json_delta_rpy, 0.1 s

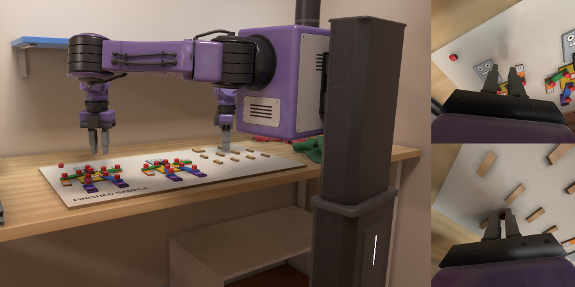R 492 -163 31, 0 0 -100, -70 71 0, 15. L 570 305 67, 4 -5 -100, -71 -70 0, 24. Base. Camera -518 834 321, 72 -67 -19, -68 -73 1

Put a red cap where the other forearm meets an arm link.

{"right": {"position": {"x": -1.4, "y": 6.1, "z": 7.7}, "grip": 0.00}, "left": {"position": {"x": 16.2, "y": 17.2, "z": -0.5}, "rotation": {"roll": -0.5, "pitch": -0.2, "yaw": 0.0}}}
